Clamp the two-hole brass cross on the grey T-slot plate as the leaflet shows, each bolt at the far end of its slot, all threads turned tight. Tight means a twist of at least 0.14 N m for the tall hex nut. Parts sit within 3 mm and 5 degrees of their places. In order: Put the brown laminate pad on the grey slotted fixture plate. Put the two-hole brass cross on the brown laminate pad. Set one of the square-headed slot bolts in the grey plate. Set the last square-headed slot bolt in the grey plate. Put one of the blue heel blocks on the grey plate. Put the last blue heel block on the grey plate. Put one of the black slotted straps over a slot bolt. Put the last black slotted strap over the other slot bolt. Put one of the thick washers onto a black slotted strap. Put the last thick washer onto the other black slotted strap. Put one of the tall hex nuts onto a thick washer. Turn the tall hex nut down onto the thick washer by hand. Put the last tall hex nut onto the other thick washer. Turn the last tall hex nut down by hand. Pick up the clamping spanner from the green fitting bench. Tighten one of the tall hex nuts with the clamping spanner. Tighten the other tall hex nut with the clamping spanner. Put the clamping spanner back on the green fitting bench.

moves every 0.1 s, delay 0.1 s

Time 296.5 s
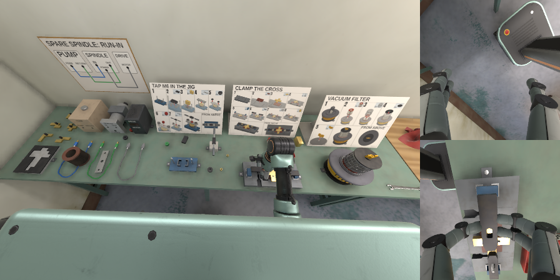C557 R563668313500600500506500600021t500479629i512517631m488517630e561630237 L418694251500600500574500433126t500575645i512426647m488426647e396592188

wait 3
R497499500
R494499500
R494498500499499500500
R495498500
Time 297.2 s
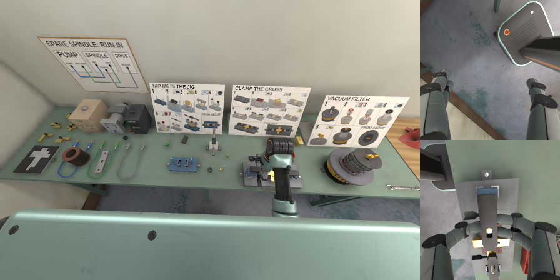C557 R562668314500600500506500600021t500479629i512517631m488517630e559630237 L418694251500600500574500433126t500575645i512426647m488426647e396592188

hold
R500499499t500509496i500490494m500492497
hold
hold
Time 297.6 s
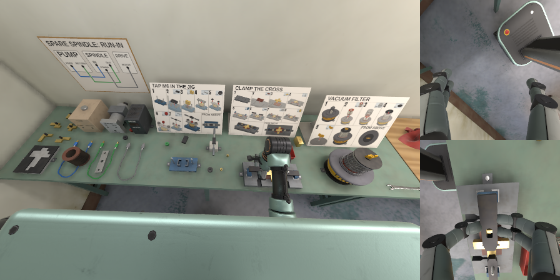C557 R561668314500600499506501600021t500479629i512517630m488517630e558630237 L418694251500600500574500433126t500575645i512426647m488426647e396592188

hold
hold
R501501500501500500500
R501503500
R501504499
